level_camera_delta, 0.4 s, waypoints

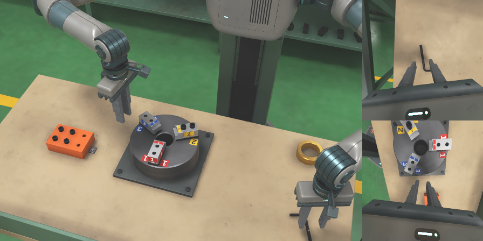R -176 984 905, 1 100 0, -47 1 -88, 25. L 342 1092 607, 0 100 0, -100 0 -2, 44. Base. Camera 1137, -1 75 67, 100 1 0

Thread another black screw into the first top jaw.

R373514520500565501502 L500500500 B500500500
